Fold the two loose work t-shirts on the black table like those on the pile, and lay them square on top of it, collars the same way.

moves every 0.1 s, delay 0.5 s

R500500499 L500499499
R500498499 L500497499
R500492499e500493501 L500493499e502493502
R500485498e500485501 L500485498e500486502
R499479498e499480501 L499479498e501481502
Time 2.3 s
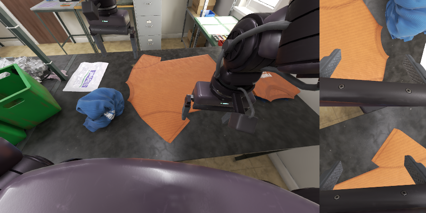C556 R533574288500600500401500510110e604505266 L462559347500600500400500510110e423489280 E506556

R499475498e499478500 L499475498e504479501
R500475499e499478500 L500475499e505478501
R500477499e499479501 L500477499e504479502
R500479499e499480501 L500479499e502480502
R500479499e500480501 L500479499e502480502
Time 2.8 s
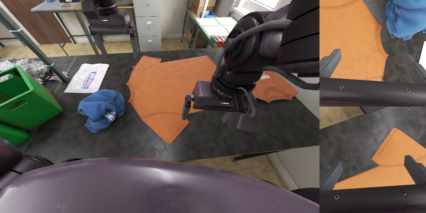C556 R533574288500600500401500510110e604506266 L462559346500600500400500510110e423490280 E506556

R500480499e500480501 L500480499e501481502
R500480499e500480501 L500480498e501481502
R500480499e499480501 L499480498e501481502
R499480499e499480501 L499479499e502481502
R499480498e499481502 L500480499e502481502
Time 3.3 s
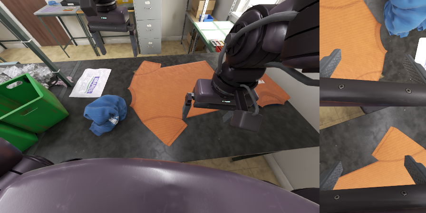C556 R533573288500600500401500510110e604505266 L462557347500600500400500510110e424489279 E506556

R500483498e500482502 L500483499e500482503
R500489499e501485503 L500489498e498485504
hold
hold
hold
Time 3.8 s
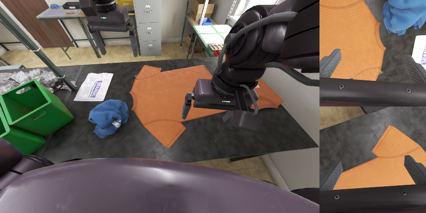C556 R533573288500600500401500510110e604505266 L462557347500600500400500510110e424489279 E506556

L500498499
hold
B500499500
B500493503
B501484506
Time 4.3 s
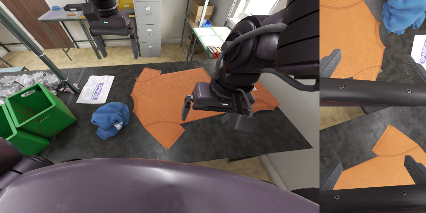C556 R533575288500600500401500510110e604505266 L462559346500600500400500510110e423489280 E506556

B502473510
B503464514
B504456517
B505450519
B505445521
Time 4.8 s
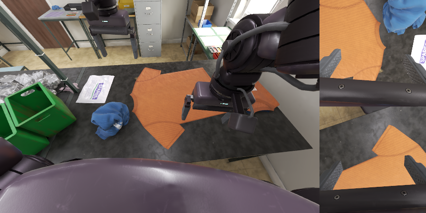C556 R533575288500600500401500510110e605505266 L462559347500600500400500510110e423489280 E506556

R499499499 B505442522
B505441523
B505441522
B505443521
B505448520
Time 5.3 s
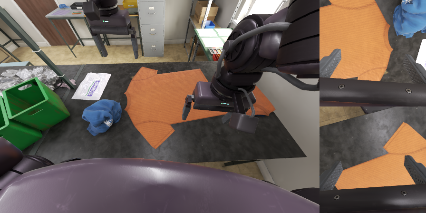C556 R533575288500600500401500510110e602505265 L462559347500600500400500510110e421489281 E506556

B504453518
B503460516
B502469512
B502478509
B501488505
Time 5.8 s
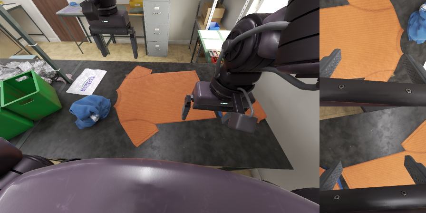C556 R532575288500600500401500510110e601505266 L462559347500600500400500510110e420489281 E506556

hold
hold
R501500501500502500500 L497502496500502500500 B500500500
R506501504500505500500e504499494 L499504494500504500497
R511501507500507500500e503495490 L502506492500506500500
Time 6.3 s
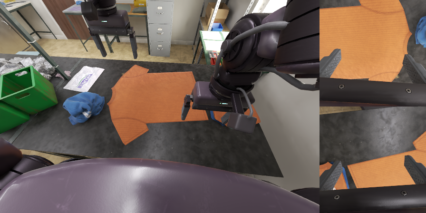C556 R532575288500600500400500510110e602505266 L461559347500600500400500510110e421489280 E506556

R513501509500509500500e502495489 L501508491500507500495
R513501510500510500500e503496489 L498510489500509500500
R513501512501512500500e502496489 L496511487500510500500
R515501514501514500500e502496490 L496513486501511500497
R518502516500515500500e501496491 L496514485500512500494
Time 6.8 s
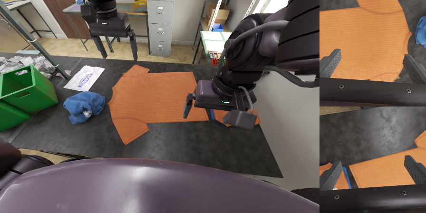C556 R535575289500600500401500515110e605505265 L461561345500600500401500514110e422489279 E506556

R519502517500515500500e500496493 L496514485500513500500
R519502517501515499500e498495494 L497515485500513500497e486508500
R518502516501515499500e497495494 L497515485500513500500
R518502516500515500500e497495495 L496515485500513500497
R519502516500515500500e499498499 L496514485500512499500e486510502
